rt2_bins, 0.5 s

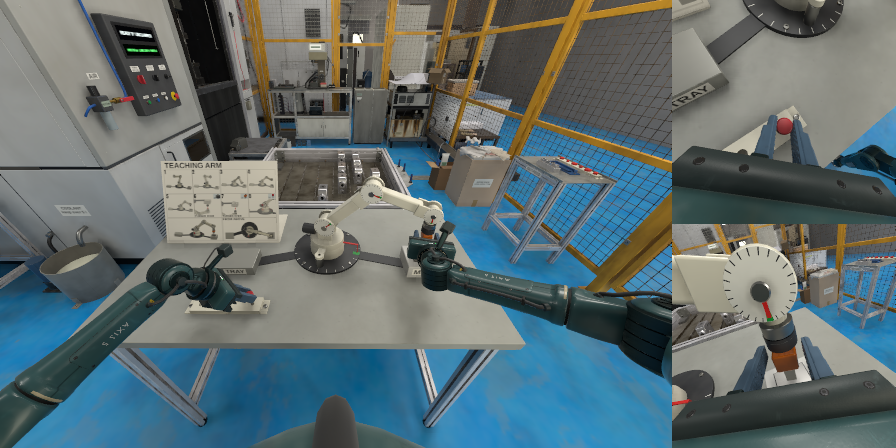R 655 -272 135, 93 -25 -25, -26 -97 1, 48. L 502 233 57, 40 -41 -82, -71 -70 0, 20. Base. Head 0 36. Camera 117 0 571, 81 0 -59, 0 -100 0

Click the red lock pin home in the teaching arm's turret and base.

0 70 144 143 128 128 128 145 141 113 180 128 128 128 255 128 128 128 128 128
